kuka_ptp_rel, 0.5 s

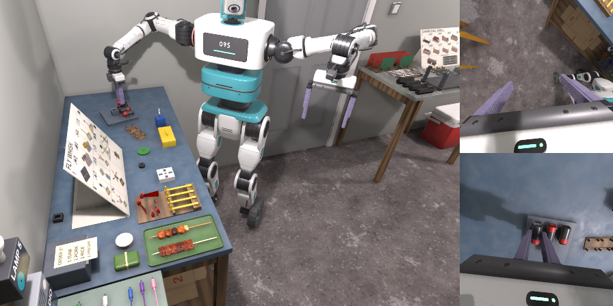R joints 94 122 -113 111 -100 72 -156, 177 -581 67, 0 0 -100, 55 83 0, 25. L joints 6 109 6 105 111 -96 16, 350 472 325, 0 0 -100, 0 -100 0, 128. Torso joints 395. Base. Camera 1355 487 871, -75 -27 -60, -37 93 5

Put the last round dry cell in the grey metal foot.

R: PTP_REL {A1 -0.33, A2 -1.80, A3 -4.29, A4 -1.71, A5 -0.93, A6 -4.58, A7 0.72}
R: GRIP(0.0)
L: PTP_REL {A1 0.07, A2 -0.04, A3 -0.05, A4 0.01, A5 -0.02, A6 -0.03, A7 -0.01}
